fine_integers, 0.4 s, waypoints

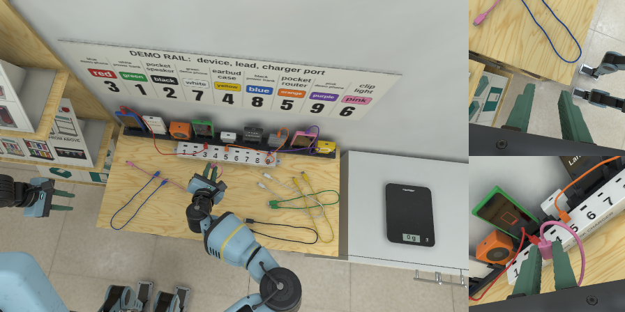R 598 -273 122, 86 0 -51, -23 -89 -38, 15. L 417 159 157, 6 -40 -91, -99 -14 0, 30. Base. Camera 341 -389 1123, 30 4 -95, 13 -99 0
59791,-27324,12220,-24810,5941,-14129,1479,41715,15881,15746,21419,-18546,4594,3044,0,0,0

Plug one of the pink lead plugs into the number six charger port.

61003,-32410,10534,-26502,229,-16361,39,41731,15877,15778,21422,-18547,4591,3044,0,-1,0
